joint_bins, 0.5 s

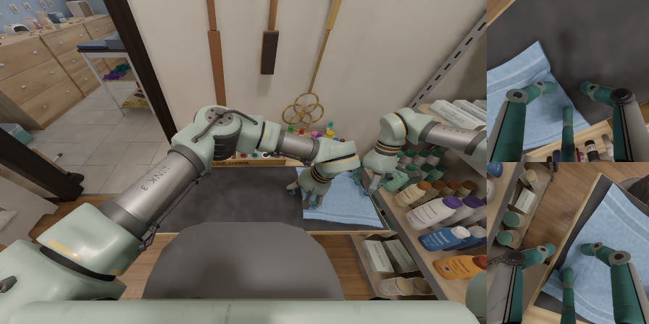R joints 97 63 -114 90 -116 106 82, 424 -455 26, -27 -4 -96, 1 100 -4, 46, tips 0 -31 147, 27 16 146, -26 16 147. L joints 90 -22 -103 78 -126 97 160, 399 -212 24, 17 4 -99, 2 100 4, 46, tips 0 31 147, 26 -15 146, -27 -16 147. Torso joints 261. Base. Head 0 49. Camera 103 -3 534, 66 0 -75, 0 -100 0

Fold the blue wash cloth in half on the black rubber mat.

130 137 132 141 124 123 136 90 128 128 128 128 128 128 127 128 127 129 128 131 121 135 129 119 91 128 128 128 128 128 128 128 128 128 128 128 128 128 128 128
